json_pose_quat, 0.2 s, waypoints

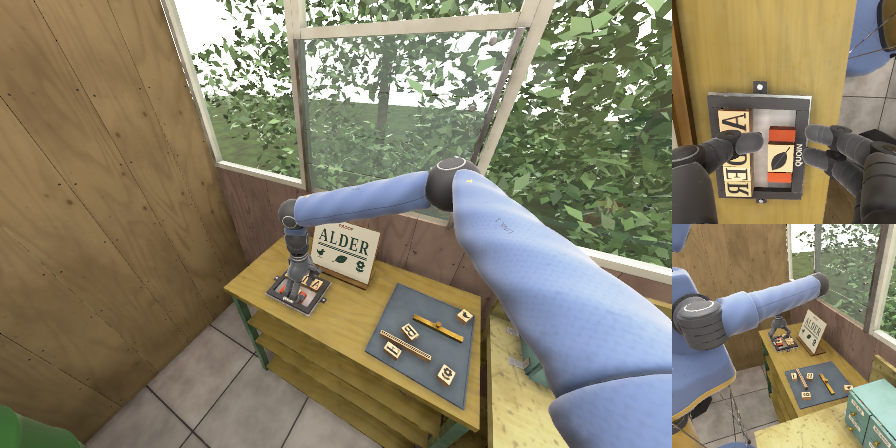R 687 201 929, -1 0 -100, -92 39 1, 46, tips 0 -35 159, 15 33 161, -15 33 160. Camera 145 10 1651, 81 9 -58, 12 -99 0
{"arm": {"position": [0.687, 0.201, 0.929], "rotation": [0.003, 0.553, -0.833, -0.002], "gripper": 0.046, "thumb": [0.000, -0.035, 0.159], "index": [0.015, 0.033, 0.161], "middle": [-0.015, 0.033, 0.160]}}

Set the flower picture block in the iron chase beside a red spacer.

{"arm": {"position": [0.640, 0.092, 0.931], "rotation": [0.007, 0.525, -0.851, 0.000], "gripper": 0.047, "thumb": [0.000, -0.036, 0.159], "index": [0.015, 0.033, 0.160]}}
